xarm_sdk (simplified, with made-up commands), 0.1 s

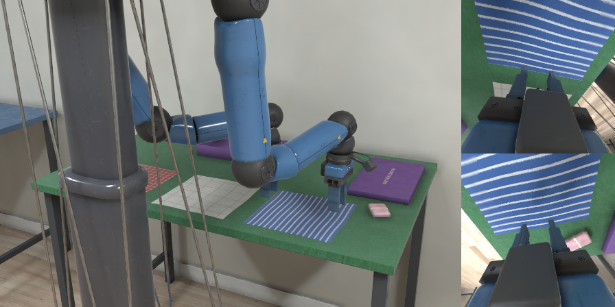R 409 -335 53, 0 1 -100, 100 -4 0, 42. L 410 -131 54, 0 1 -100, -100 -2 0, 42. Base. Camera -853 -696 667, 83 45 -34, 47 -88 -2
right.set_servo_cartesian([408.6, -334.9, 53.0, 180.0, -0.4, 87.8])
right.set_gripper_position(378)
left.set_servo_cartesian([410.4, -131.3, 53.7, -180.0, 0.3, -89.1])
left.set_gripper_position(380)
base.move(0.0, 0.0, 0.0)

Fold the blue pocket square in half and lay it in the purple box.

right.set_servo_cartesian([407.0, -337.1, 52.7, 179.9, 0.1, 89.3])
left.set_servo_cartesian([409.2, -137.6, 52.4, -179.9, 0.1, -90.4])
base.move(0.1, 0.1, 0.0)
